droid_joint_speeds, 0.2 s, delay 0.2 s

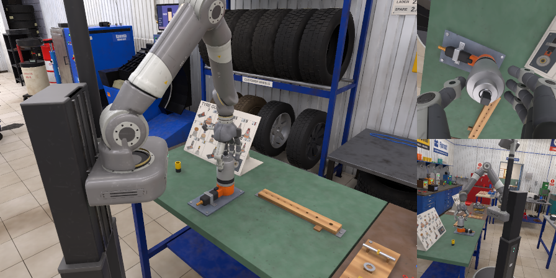R joints -17 35 31 121 -43 37 4, 390 314 162, 1 1 -100, 52 85 1, 83, tips 0 -54 176, 30 51 178, 0 52 178, -30 51 178. Torso joints 920. Base. Camera 229 -784 752, 8 91 -40, 100 -9 -2

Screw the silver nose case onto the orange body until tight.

[0.29, 0.13, 0.35, 0.02, -0.41, 0.16, -1.80, 0.46, 0.000, 0.000, 0.000, 0.000, 0.000, 0.000, 0.000, 0.000, 0.000, 0.000, 0.000, 0.000, 0.000, 0.000, 0.000, 0.00]
